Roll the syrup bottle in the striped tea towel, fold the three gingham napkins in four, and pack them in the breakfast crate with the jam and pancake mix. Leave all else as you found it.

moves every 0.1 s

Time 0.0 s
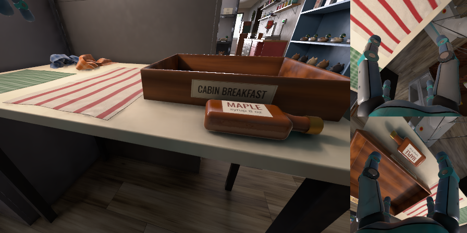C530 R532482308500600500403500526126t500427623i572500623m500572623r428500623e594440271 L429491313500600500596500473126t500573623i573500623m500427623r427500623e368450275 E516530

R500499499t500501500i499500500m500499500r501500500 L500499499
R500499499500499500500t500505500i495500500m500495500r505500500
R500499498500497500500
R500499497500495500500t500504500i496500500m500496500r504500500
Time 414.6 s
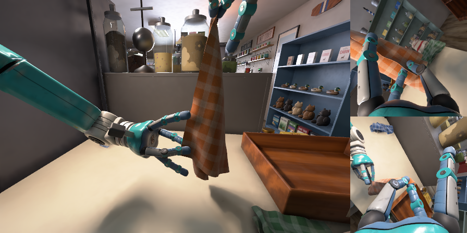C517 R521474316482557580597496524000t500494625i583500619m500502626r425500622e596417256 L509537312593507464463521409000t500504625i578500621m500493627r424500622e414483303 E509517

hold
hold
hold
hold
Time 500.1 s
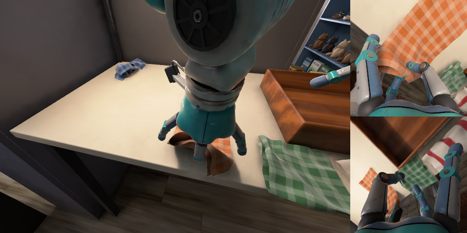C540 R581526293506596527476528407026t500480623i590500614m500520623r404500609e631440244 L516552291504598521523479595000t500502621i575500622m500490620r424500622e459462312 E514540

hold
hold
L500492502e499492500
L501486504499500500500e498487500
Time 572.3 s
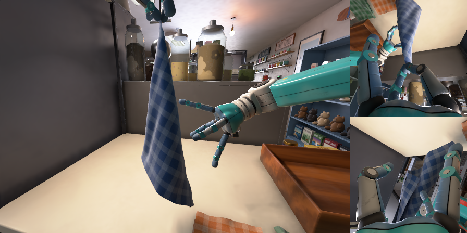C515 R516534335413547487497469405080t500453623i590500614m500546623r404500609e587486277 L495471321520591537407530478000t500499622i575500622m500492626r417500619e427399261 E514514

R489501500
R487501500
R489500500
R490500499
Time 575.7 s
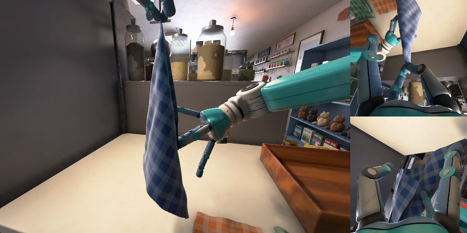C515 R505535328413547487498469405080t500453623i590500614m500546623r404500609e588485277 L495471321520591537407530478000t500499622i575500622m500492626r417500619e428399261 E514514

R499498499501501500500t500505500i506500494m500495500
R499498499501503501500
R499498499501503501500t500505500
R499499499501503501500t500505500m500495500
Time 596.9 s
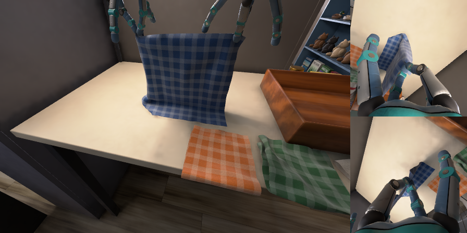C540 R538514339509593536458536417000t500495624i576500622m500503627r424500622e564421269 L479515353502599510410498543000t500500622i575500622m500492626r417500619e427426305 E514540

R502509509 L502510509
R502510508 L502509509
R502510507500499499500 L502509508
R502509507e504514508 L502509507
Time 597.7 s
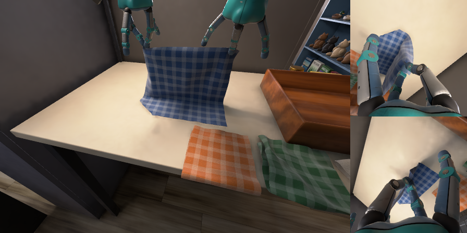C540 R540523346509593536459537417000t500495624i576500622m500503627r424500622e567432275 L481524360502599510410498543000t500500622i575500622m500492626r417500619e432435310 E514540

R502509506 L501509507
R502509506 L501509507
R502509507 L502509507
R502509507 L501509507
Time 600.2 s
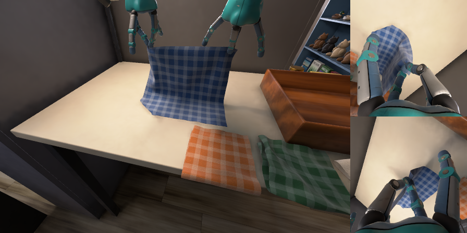C540 R542523353509593537459537417000t500495624i576500622m500503627r424500622e568439278 L483524367502600509410498543000t500500622i575500622m500492626r417500619e437442312 E514540

R500479500 L500479500
R499479500 L500480499
R500480500 L500480500499500500500
R501481500 L500480501
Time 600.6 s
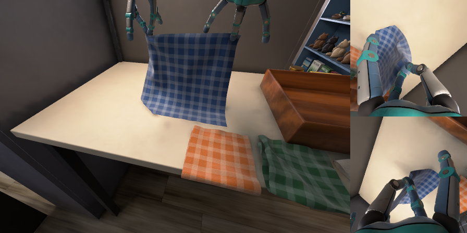C540 R542515354509593537459537417000t500495624i576500622m500503627r424500622e569435276 L483515368502600509410498543000t500500622i575500622m500492626r417500619e436438311 E514540

R501481501 L500481500
R500481501 L500482500
R500481500 L500482500
R500482500 L500482500
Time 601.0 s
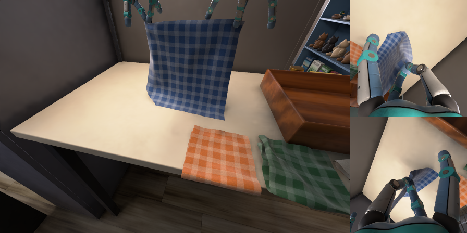C540 R542507354509593537459537417000t500495624i576500622m500503627r424500622e570432275 L483508369502600509410498543000t500500622i575500622m500492626r417500619e436435310 E514540

R500483501 L500482501
R500482501 L500482501
R500482501 L501483501
R501483502 L501483501
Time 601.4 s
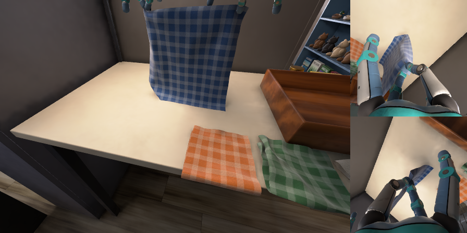C540 R542501355509593537459537417000t500495624i576500622m500503627r424500622e570430274 L483501369502600509410498543000t500500622i575500622m500492626r417500619e437433309 E514540

R501484502 L501483501
R500483502 L500483502
R500483501 L500484502
R501484502 L500484502
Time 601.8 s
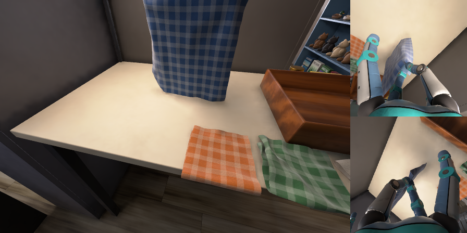C540 R542494357509593536459537417000t500495624i576500622m500503627r424500622e569429273 L483495371502600509410498543000t500500622i575500622m500492626r417500619e438432308 E514540

R501485502 L501484502
R500485502 L501484502
R500485502 L500485502
R500486502 L500487502500501500500
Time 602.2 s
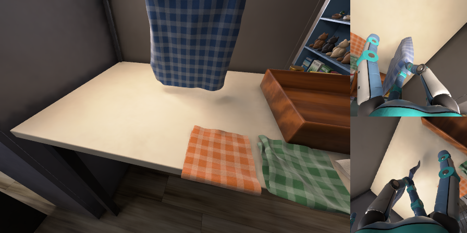C540 R543488358509593536459537417000t500495624i576500622m500503627r424500622e569428273 L484489372502600509410498543000t500500622i575500622m500492626r417500619e440431308 E514540

R500491501 L500491501
hold
R500498499
hold
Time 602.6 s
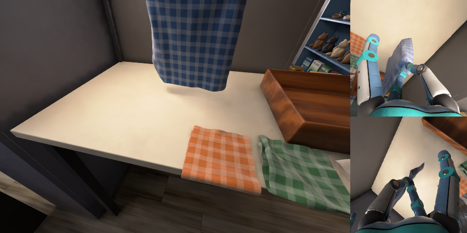C540 R543486358509593536459537417000t500495624i576500622m500503627r424500622e568428273 L484487373502600508410498544000t500500622i575500622m500492626r417500619e441431308 E514540

hold
hold
hold
hold
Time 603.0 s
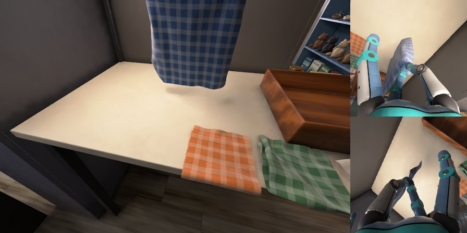C540 R543486358509593536459537417000t500495624i576500622m500503627r424500622e568428273 L484487373502600508410498544000t500500622i575500622m500492626r417500619e441431308 E514540

hold
hold
hold
hold
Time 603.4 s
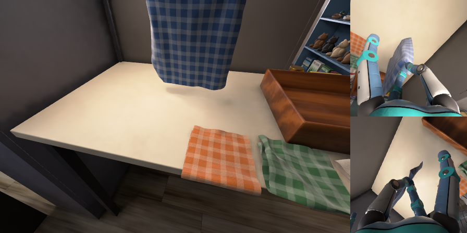C540 R543486358509593536459537417000t500495624i576500622m500503627r424500622e568428273 L484487373502600508410498544000t500500622i575500622m500492626r417500619e441431308 E514540

hold
hold
hold
hold
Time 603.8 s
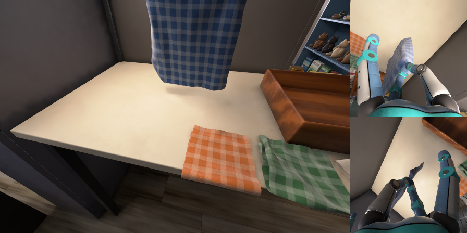C540 R543486358509593536459537417000t500495624i576500622m500503627r424500622e568428273 L484487373502600508410498544000t500500622i575500622m500492626r417500619e441431308 E514540

hold
hold
hold
hold
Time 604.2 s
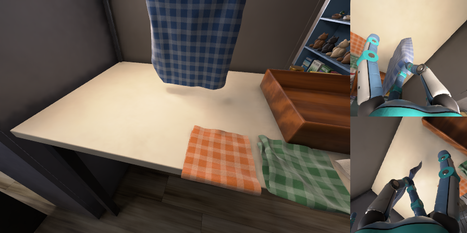C540 R543486358509593536459537417000t500495624i576500622m500503627r424500622e568428273 L484487373502600508410498544000t500500622i575500622m500492626r417500619e441431308 E514540

hold
hold
hold
hold
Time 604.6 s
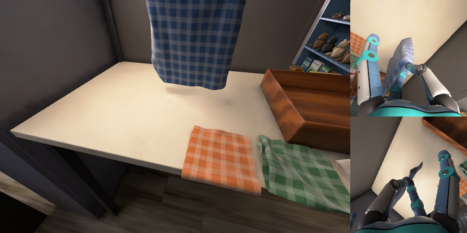C540 R543486358509593536459537417000t500495624i576500622m500503627r424500622e568428273 L484487373502600508410498544000t500500622i575500622m500492626r417500619e441431308 E514540

hold
hold
hold
hold
R500503499 L500503499
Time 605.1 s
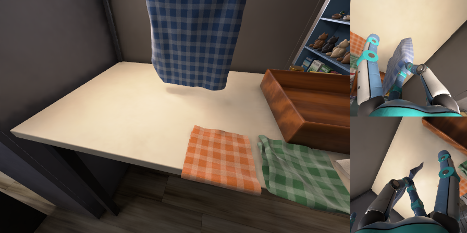C540 R543486358509593537459537417000t500495624i576500622m500503627r424500622e568428273 L484487373502600508410498544000t500500622i575500622m500492626r417500619e441431308 E514540

R500507498 L500507498
R500509498 L499509498
R499509498 L499509498
R499509497 L499509497
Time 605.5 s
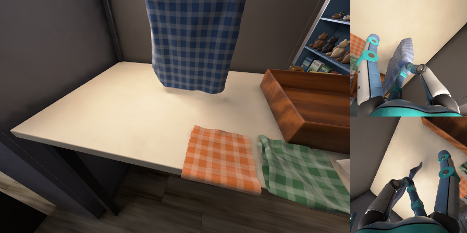C540 R543491358509593536459537417000t500495624i576500622m500503627r424500622e569429274 L484491372502600508410498544000t500500622i575500622m500492626r417500619e440432308 E514540

R499509496 L500509496
R500509496 L499508496
R499509496 L499508496
R499509495 L499509496
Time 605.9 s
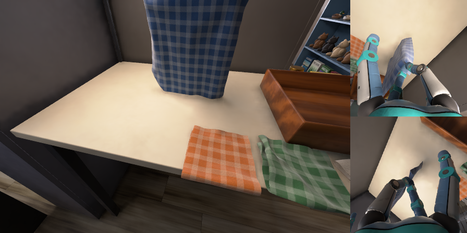C540 R543495357509593537459537417000t500495624i576500622m500503627r424500622e569430274 L484496371502600508410498544000t500500622i575500622m500492626r417500619e438433308 E514540

R499509495 L499509495
R499509495 L498509495e498498500
R499509494 L498509494
R498509493 L499509493
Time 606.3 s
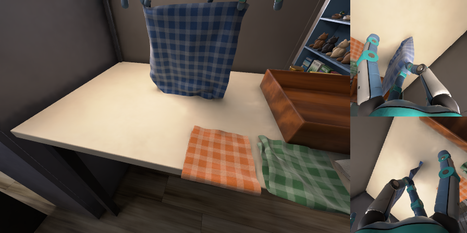C540 R542500355509593536459537417000t500495624i576500622m500503627r424500622e570430274 L483501369502600508410498544000t500500622i575500622m500492626r417500619e437432308 E514540

R498508492 L499509492
R498508491 L498509491500499500500
R498509490 L497508490
R498509489 L497508489
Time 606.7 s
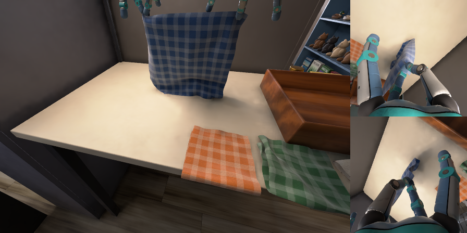C540 R541505351509593537459537417000t500495624i576500622m500503627r424500622e571429273 L482505365502600509410498543000t500500622i575500622m500492626r417500619e434432308 E514540

R497509489 L497509489
R497509489e496495498 L497510489
R497509488 L497510488
R497509488 L497509488
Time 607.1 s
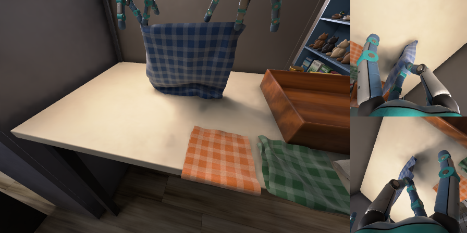C540 R540510347509593537459537417000t500495624i576500622m500503627r424500622e570427272 L481510361502600508410498543000t500500622i575500622m500492626r417500619e432431308 E514540

R497509488 L498509488
R497509489 L498509489
R497510489 L497510489
R497510489 L497509490
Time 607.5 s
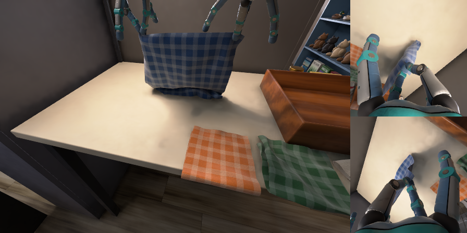C540 R539514342509593537459537417000t500495624i576500622m500503627r424500622e568426272 L480515356502600508410498543000t500500622i575500622m500492626r417500619e430430307 E514540

R497509489 L498509490
R498509490 L498509490
R498510491 L497510491
R498510492 L498510492
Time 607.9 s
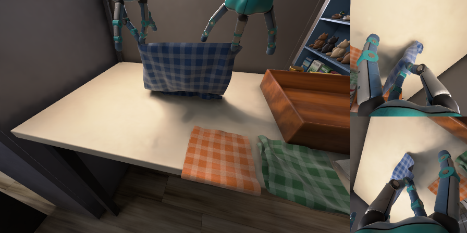C540 R538519339509593537459537417000t500495624i576500622m500503627r424500622e567425272 L479520353502600508410498543000t500500622i575500622m500492626r417500619e429430307 E514540

R498509492 L498510491
R498509492 L498509491
R498510491e499503501 L498509492
R498510491e501505502 L498510492
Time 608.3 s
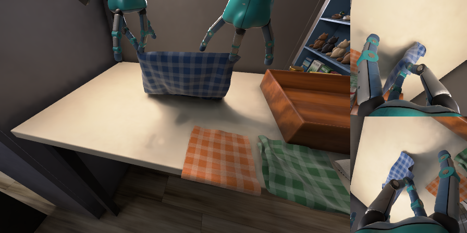C540 R537524336509593537459537417000t500495624i576500622m500503627r424500622e565426272 L478524350502600508410499543000t500500622i575500622m500492626r417500619e428431307 E514540

R498510492e501505502 L498510492
R498509493e500505503 L498510492
R498509492e500505503 L498510492
R498510492e500505503 L498510492
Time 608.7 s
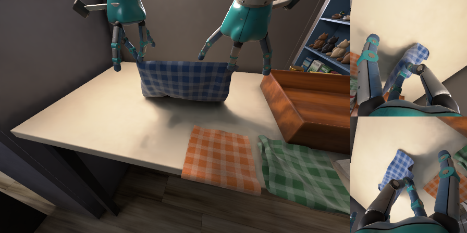C540 R537529333509593537459537417000t500495624i576500622m500503627r424500622e565428273 L478529347502600508410499544000t500500622i575500622m500492626r417500619e428432308 E514540

R498510492e500506503 L498510493e499505502
R498510492e500506503 L498509493e497507503
R498510493e500506503 L498509493e496508503
R499505496 L499505496e498505502
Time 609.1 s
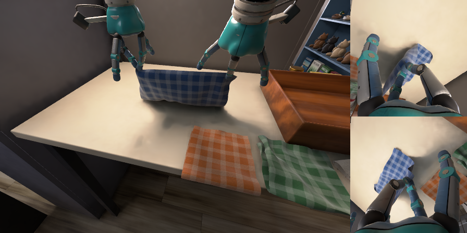C540 R536533330509593536459537417000t500495624i576500622m500503627r424500622e565430274 L477534344502600508410499544000t500500622i575500622m500492626r417500619e427434309 E514540

Le500503501
hold
hold
hold
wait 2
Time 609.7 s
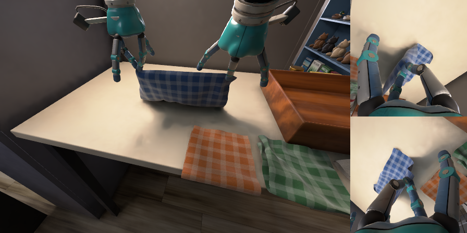C540 R536533330509593537459537417000t500495624i576500622m500503627r424500622e565430274 L477534344503600508410499544000t500500622i575500622m500492626r417500619e427435309 E514540

R499490498 L499489498500501500500
R499482497 L499479497500503500500
R499479497 L500475496501503500500
R499479497 L500476496501503500500
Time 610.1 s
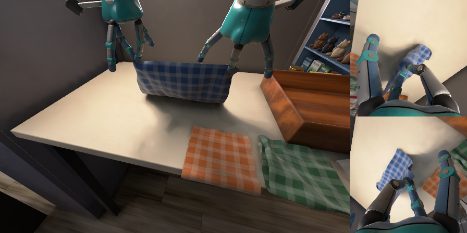C540 R536527329509593537459537417000t500495624i576500622m500503627r424500622e567427273 L477526343503600509412498547000t500500622i575500622m500492626r417500619e425431307 E514540

R499480498 L500478497500503499500
R499480498 L499479498500503499500
R498480497 L499480498500503499500
R499480497 L499481497500503500500
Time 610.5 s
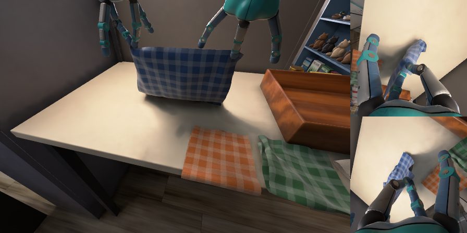C540 R535519328509593537459537417000t500495624i576500622m500503627r424500622e569422270 L477518343504600509414499551000t500500622i575500622m500492626r417500619e422427305 E514540

R499480498 L499482497500503500500
R499481498 L500483497500504499500
R499481498 L499486497500504499500
R498481498 L499487497501503499500
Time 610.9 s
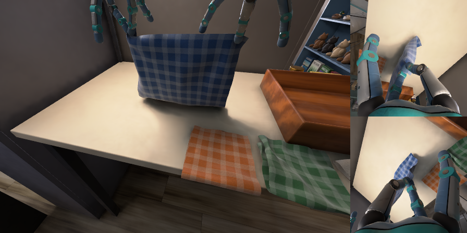C540 R535511328509593537459537417000t500495624i576500622m500503627r424500622e571418267 L476512342506599509416500555000t500500622i575500622m500492626r417500619e419424302 E514540

R498481498 L499488497501504497500
R499481497500499500500 L499489498501507494500
R499481497500498499500 L499490498502508493500
R498481498 L499491498502507493500
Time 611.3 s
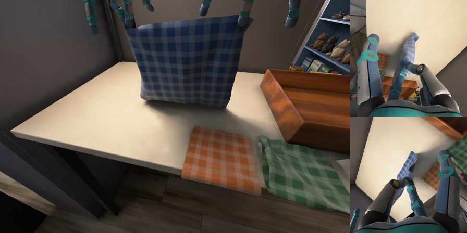C540 R534503327509593537460537416000t500495624i576500622m500503627r424500622e573415265 L477508341515598510422505563000t500500622i575500622m500492626r417500619e413424300 E514540

R498481498501499499500 L499490497502507493500
R498482498501498499500 L500491497502507493500
R498482498 L500491497502507493500
R498482498500498499500 L500491498502507493500
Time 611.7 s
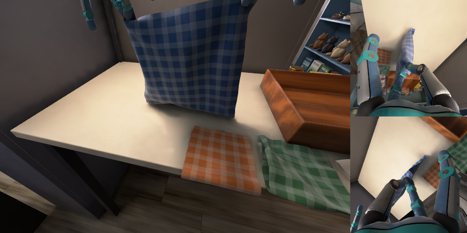C540 R534496327509592538462538416000t500496624i576500622m500503627r424500622e574412262 L477504341526596510430511571000t500500622i575500622m500492626r417500619e406425299 E514540

R498482498 L500492498502508493500
R498482498501498499500 L500493497501508493500
R498482498 L500493497501507492500
R498483498500499499500 L500494497502507492500
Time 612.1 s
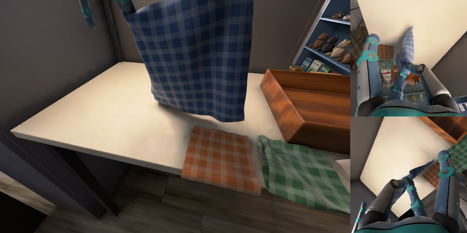C540 R533489326509592539465539415000t500496624i576500622m500503627r424500622e574409260 L477502340537592508440517578000t500500622i575500622m500492626r417500619e400428297 E514540

R498484498500498499500 L501495498502507493500
R498485498 L501496498502507493500
R497485498501498499500 L501497498502508493500
R497485498 L501498497502508493500
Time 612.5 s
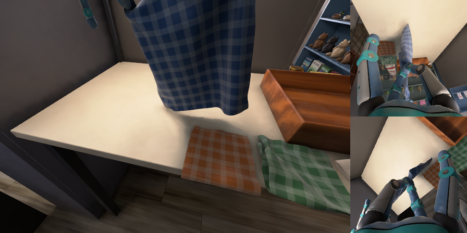C540 R532483326510591539468540414000t500496624i576500622m500503627r424500622e575407258 L478501339547588506451520585000t500500622i575500622m500492626r417500619e395432296 E514540

R497486498501498500500 L501499497502507492500
R497487499 L501499497502507491500
R497487499501498500500 L502501498502508490500
R496486498502498500500 L502502498501508490500
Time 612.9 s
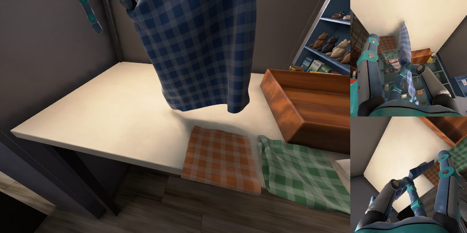C540 R531478326508591541470541414000t500496624i576500622m500503627r424500622e575406256 L479501338559580502464524590000t500500622i575500622m500492626r417500619e391437296 E514540

R495486498502498500500 L503503497501508491500
R495487498501498500500 L505503496502507491500
R495488499501498501500 L505504496502507490500
R495489499e497496496 L505505497502507491500
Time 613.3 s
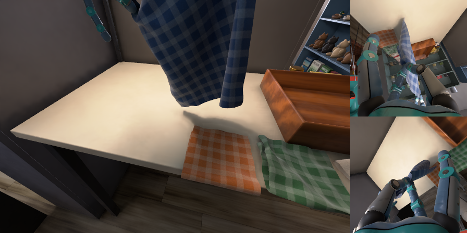C540 R528473326507590543472543414000t500496624i576500622m500503627r424500622e575404255 L482503337570571496478526594000t500500622i575500622m500492626r417500619e388444296 E514540

R496492499501499500500 L503502498501505494500
hold
L500498499
hold
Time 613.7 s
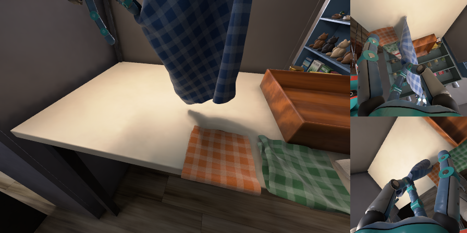C540 R528472326507590543473544414000t500496624i576500622m500503627r424500622e574403254 L482503336572569495482526595000t500500622i575500622m500492626r417500619e387447297 E514540

hold
hold
hold
L500499499
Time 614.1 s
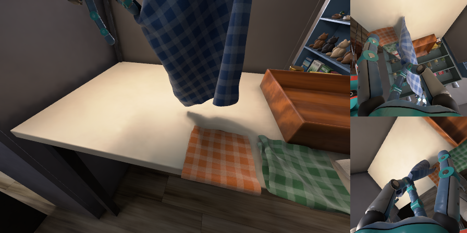C540 R528472326507590543473543414000t500496624i576500622m500503627r424500622e574403254 L482504336572569495482526595000t500500622i575500622m500492626r417500619e387447297 E514540

hold
hold
hold
hold
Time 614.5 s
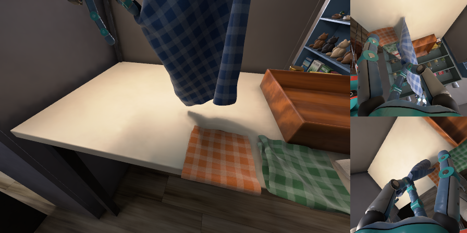C540 R528472326507590543473543414000t500496624i576500622m500503627r424500622e574403254 L482504336572569495482526595000t500500622i575500622m500492626r417500619e387447297 E514540

hold
hold
hold
hold
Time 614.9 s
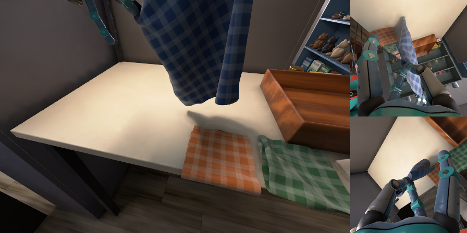C540 R528472326507590543473543414000t500496624i576500622m500503627r424500622e574403254 L482504336572569495482527595000t500500622i575500622m500492626r417500619e387447297 E514540

hold
hold
hold
hold
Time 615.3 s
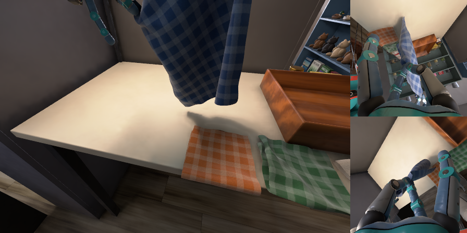C540 R528472326507590543473543414000t500496624i576500622m500503627r424500622e574403254 L482504336572569495482527595000t500500622i575500622m500492626r417500619e387447297 E514540

hold
hold
hold
hold
hold
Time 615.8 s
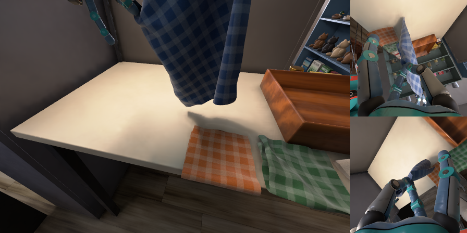C540 R528472326507590543473543414000t500496624i576500622m500503627r424500622e574403254 L482504336572569495482526595000t500500622i575500622m500492626r417500619e387447297 E514540

hold
hold
hold
R497494499500499500500 L503501498501503496500
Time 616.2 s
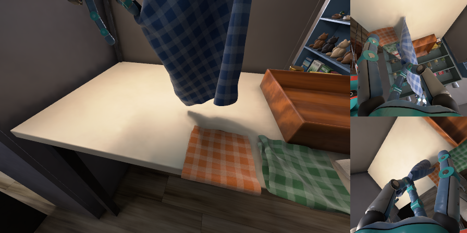C540 R528472326507590543473543414000t500496624i576500622m500503627r424500622e574403254 L482504336572569495482526595000t500500622i575500622m500492626r417500619e387447297 E514540

R495490499501498500500 L505504497502506492500
R494489499 L506507497502508491500
R494490499501499501500 L507506496502508491500
R494490499502498501500 L508506496502508490500
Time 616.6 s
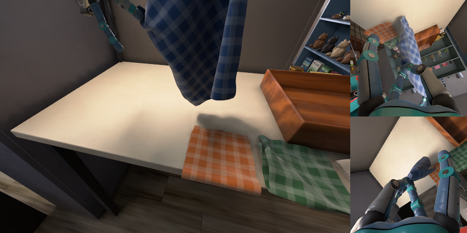C540 R526468326505589544474544414000t500496624i576500622m500503627r424500622e574403253 L485506335579560488495526597000t500500622i575500622m500492626r417500619e387454298 E514540

R495491499 L507506496502508490500
R494492498501498500500 L507506496501508491500
R494492499501498500500 L507505497501507491500
R495493499501498501500 L508505497502505491500
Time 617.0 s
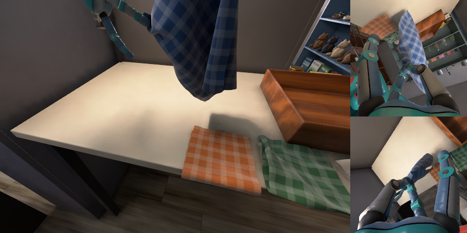C540 R523465326504589546477546414000t500496624i576500622m500503627r424500622e573402252 L489509334585548480510524597000t500500622i575500622m500492626r417500619e388464300 E514540

R496494499501499501500 L508505496502503492500
R496494499 L508505495501503492500
R495494499501500501500 L508505496501503492500
R495494499 L508506496501503492500
